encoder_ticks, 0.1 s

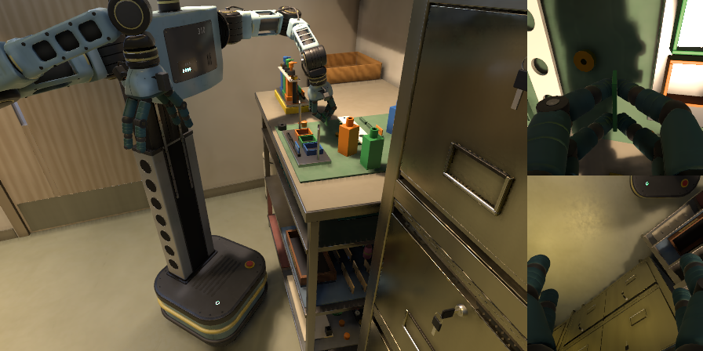R joints 103 94 -80 136 -73 107 134, 302 -329 1142, 0 0 -100, 0 100 0, 112, tips 19 -66 131, 19 66 131, -19 66 131, -19 -66 131. L joints 86 76 -105 125 -114 81 -87, 395 329 952, 11 19 -98, -76 -62 -20, 0, tips 18 6 130, 19 -7 131, -19 -6 131, -19 7 130. Torso joints 773. Base. Camera 822 -736 1402, -47 71 -52, 85 52 -6
3221,3122,1142,3600,1215,3263,3577,112,19,-66,131,19,66,131,-19,66,131,-19,-66,131,3029,2914,859,3470,756,2964,1053,0,18,6,130,19,-7,131,-19,-6,131,-19,7,130,773,0,0,2048

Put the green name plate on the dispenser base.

3221,3123,1142,3600,1215,3263,3577,112,19,-66,131,19,66,131,-19,66,131,-19,-66,131,3007,2780,842,3574,695,3049,1283,0,18,-22,111,19,33,96,-19,34,97,-19,-30,99,773,0,0,2048
